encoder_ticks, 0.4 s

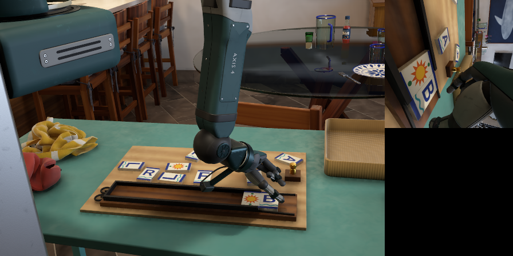R joints 15 92 100 -67 -57, 508 -140 59, 31 -60 -73, 89 46 0, 35, tips 16 12 124, 15 81 125, 6 43 74. Torso joints 943. Base. Camera -256 -573 590, 68 62 -39, 65 -76 -7
2217,3096,3190,1291,1399,35,16,12,124,15,81,125,6,43,74,943,0,0,2048

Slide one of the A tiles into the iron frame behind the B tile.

2142,3056,3178,1382,1457,45,15,6,124,15,88,125,6,43,75,943,0,0,2048
